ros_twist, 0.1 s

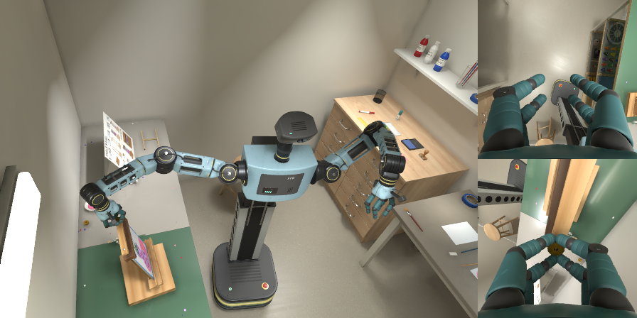R 190 -705 413, -15 20 -97, 52 -82 -25, 0, tips 19 -10 129, 19 5 127, -19 6 127, -19 -6 128. L 341 337 611, 31 0 -95, 26 -96 9, 36, tips 19 26 131, 19 -26 131, -19 -26 131, -19 26 131. Base. Camera 998 -430 1589, -69 18 -70, 13 98 12

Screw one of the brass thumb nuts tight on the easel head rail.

right_twist: {linear: {x: 0.002, y: 0.010, z: 0.002}, angular: {x: -0.09, y: 0.28, z: -1.10}}
right_gripper: {position: 0.000}
right_thumb: {thumb_x: 0.000, thumb_y: -0.026, thumb_z: 0.015}
right_index: {index_x: 0.000, index_y: 0.027, index_z: 0.013}
right_middle: {middle_x: 0.000, middle_y: 0.021, middle_z: 0.011}
right_ring: {ring_x: 0.000, ring_y: -0.021, ring_z: 0.011}
left_twist: {linear: {x: -0.002, y: -0.004, z: 0.002}, angular: {x: 0.00, y: 0.00, z: 0.00}}
left_gripper: {position: 0.036}
left_thumb: {thumb_x: 0.000, thumb_y: 0.000, thumb_z: 0.000}
left_index: {index_x: 0.000, index_y: 0.000, index_z: 0.000}
left_middle: {middle_x: 0.000, middle_y: 0.000, middle_z: 0.000}
left_ring: {ring_x: 0.000, ring_y: 0.000, ring_z: 0.000}
cmd_vel: {linear: {x: 0.000, y: 0.000}, angular: {z: 0.00}}
